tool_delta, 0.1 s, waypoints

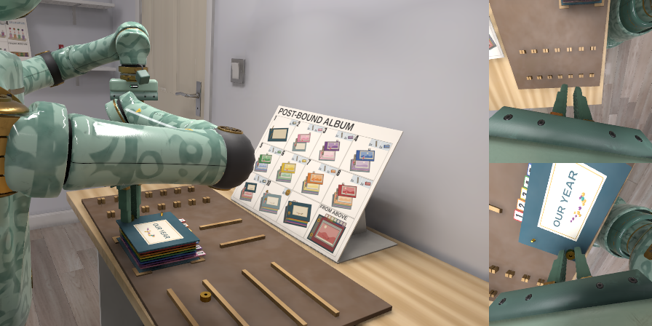R -222 334 807, 0 100 0, -41 0 -91, 17. L -264 192 1021, 1 100 0, -97 1 -26, 13. Camera 401, 1 25 97, 100 -5 0

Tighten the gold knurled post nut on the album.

R500500501500500500493 L500500500500501499500
